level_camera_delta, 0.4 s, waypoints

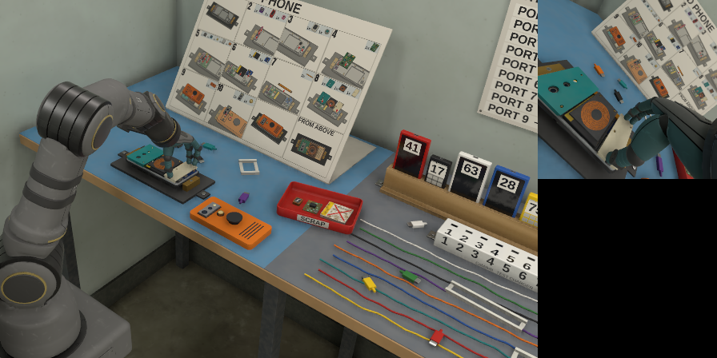R -145 756 1136, 2 100 0, 58 -1 81, 57, tips 12 6 105, 18 74 105, 3 77 105. Base. Camera 804, 4 56 83, 100 -7 0

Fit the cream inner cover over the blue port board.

R500511499499501500486t501500500i500499500m500497500 B500500500
